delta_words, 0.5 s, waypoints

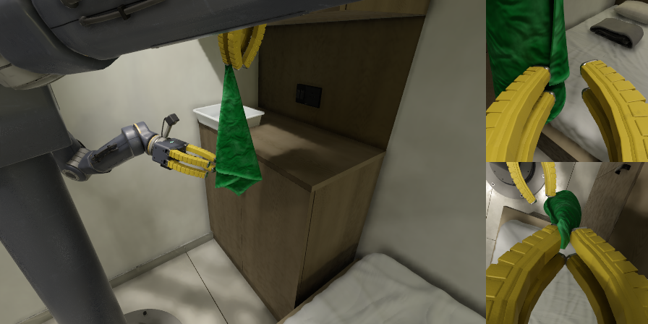R -17 58 570, -21 96 18, 66 0 75, 0. L -92 308 551, 91 21 -36, -31 -22 -92, 29. Camera 1260, -1 47 88, 100 2 0

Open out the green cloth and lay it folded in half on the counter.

R right 0 open 1 L right 0 close 2
